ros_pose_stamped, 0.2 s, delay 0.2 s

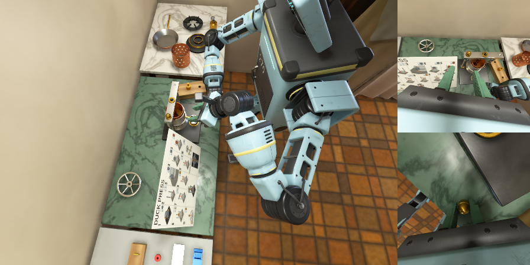R 300 -28 774, 0 0 -100, 82 -57 0, 27. L 422 202 1198, 60 -28 -75, -42 -91 0, 42. Base. Camera 427 522 1801, -3 -37 -93, -100 8 0
right_pose: {position: {x: 0.2995, y: -0.0280, z: 0.7742}, orientation: {x: -0.885, y: -0.465, z: 0.000, w: 0.002}}
right_gripper: {position: 0.0267}
left_pose: {position: {x: 0.4222, y: 0.2023, z: 1.1978}, orientation: {x: 0.912, y: -0.202, z: 0.348, w: 0.076}}
left_gripper: {position: 0.0419}
base: {forward: 0.0000, left: 0.0000, turn_left: 0.000}

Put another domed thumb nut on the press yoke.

right_pose: {position: {x: 0.3097, y: -0.0269, z: 0.8052}, orientation: {x: -0.857, y: -0.515, z: 0.000, w: 0.002}}
right_gripper: {position: 0.0218}
base: {forward: 0.0000, left: 0.0001, turn_left: 0.000}
